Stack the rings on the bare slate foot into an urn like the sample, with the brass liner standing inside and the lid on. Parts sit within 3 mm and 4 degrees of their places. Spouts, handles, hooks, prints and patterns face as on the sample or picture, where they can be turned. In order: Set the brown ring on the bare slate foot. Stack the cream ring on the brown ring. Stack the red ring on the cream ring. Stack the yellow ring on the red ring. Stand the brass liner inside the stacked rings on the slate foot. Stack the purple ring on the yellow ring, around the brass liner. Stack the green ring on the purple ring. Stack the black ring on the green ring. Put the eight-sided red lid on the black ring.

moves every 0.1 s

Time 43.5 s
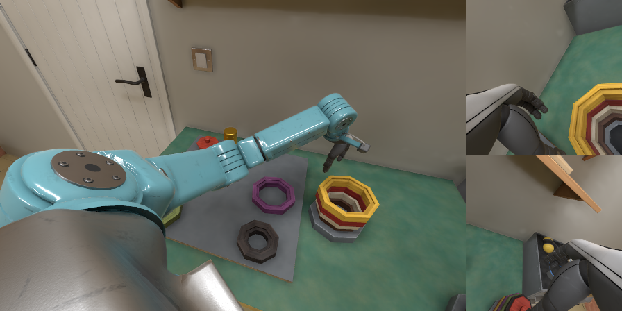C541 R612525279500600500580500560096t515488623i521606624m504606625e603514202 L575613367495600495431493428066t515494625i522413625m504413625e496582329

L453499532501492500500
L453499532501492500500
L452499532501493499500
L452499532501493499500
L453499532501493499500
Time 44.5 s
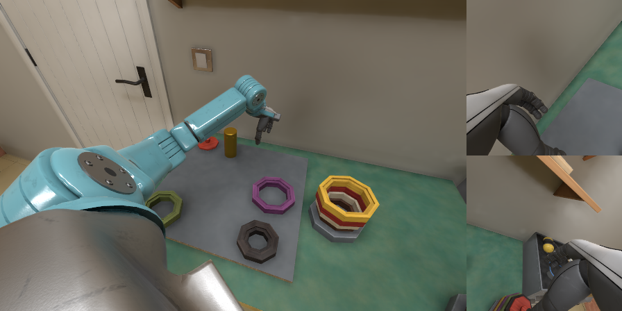C541 R612525279500600500580500560096t515488623i521606624m504606625e603514202 L525611401499600499453498412066t515494625i521412625m504413625e460580337

L453499532501493499500
L453501532501493500500e477488503
L455503531501494500500
L460505528
L470506521
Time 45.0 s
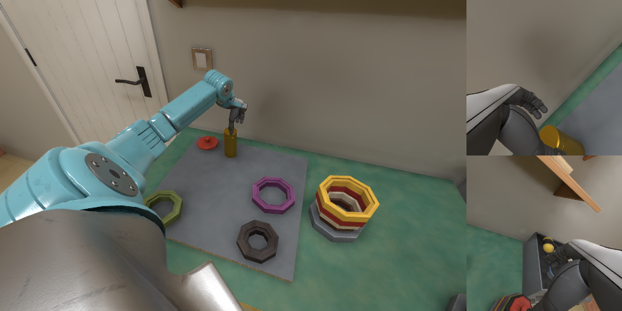C541 R612525279500600500580500560096t515488623i521606624m504606625e603514202 L502613417500600499461499408066t515494625i521412625m504413625e449575339

L481506513501499500500
L491504506
hold
hold
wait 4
L501501499
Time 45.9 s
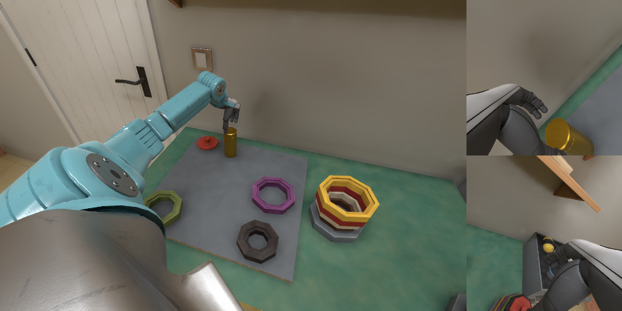C541 R612525279500600500580500560096t515488623i521606624m504606625e602514202 L499614419500600500462500408066t515494625i521412625m504413625e447574338

hold
L500500500
hold
L500500500
L500505500
L500510501
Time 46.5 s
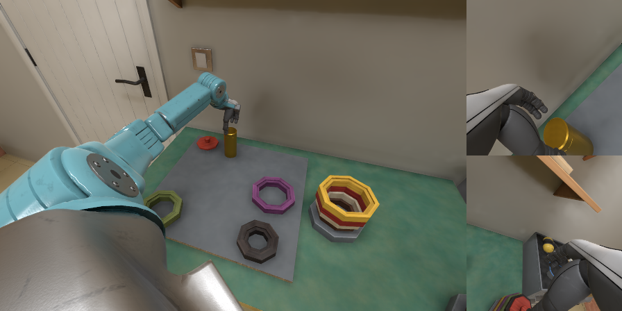C541 R612525279500600500580500560096t515488623i521606624m504606625e602514202 L499615419500600500462500408066t515494625i521412625m504413625e447575338

L501514501
L501517501
L500516500
L499512500
L500506500
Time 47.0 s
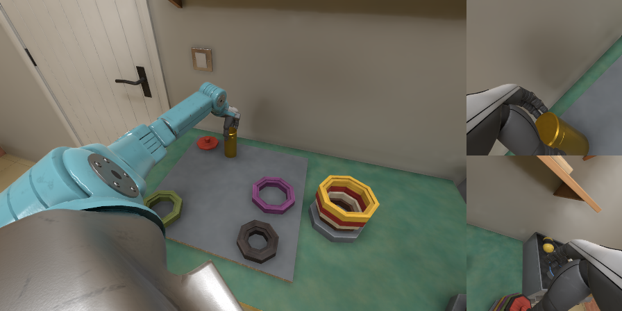C541 R612525279500600500580500560096t515488623i521606624m504606625e603514202 L499623420500600500462500408066t515494625i521412625m504413625e449577337

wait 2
L500500500
Lt500498500i500503500m500503500
Lt500492500i500509500m500508500
Lt500489500i500513500m500512500
Lt500489500i500512500m500512500
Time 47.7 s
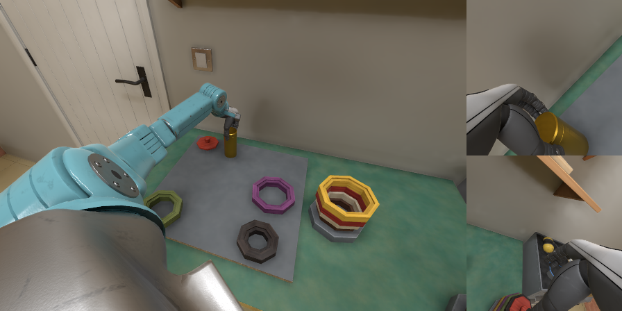C541 R612525279500600500580500560096t515488623i521606624m504606625e602514202 L499623420500600500462500408049t515486625i522422625m504422625e449578337

Lt500491500i500501500m500505500
Lt501496499i499502499m500500499
Lt501486498i499508499m501503499
Lt501478495i499516497m501508497
L500499500t501476495i499517497m501509498
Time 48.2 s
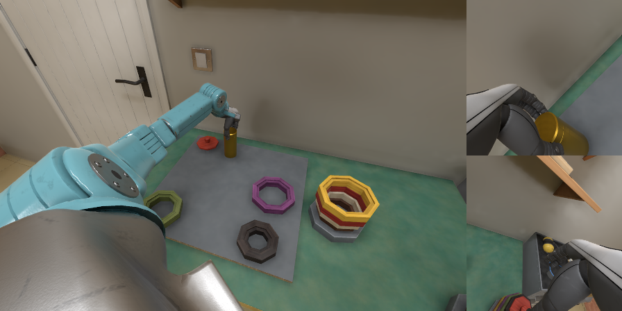C541 R612525279500600500580500560096t515488623i521606624m504606625e602514202 L499623419500600500462500408046t515484624i521424625m504423625e449578337

L500492500t502474494i499519496m500511497
L501483499m500511498
L507473494
L515467486499501500500t501474494
L526469476499503500500
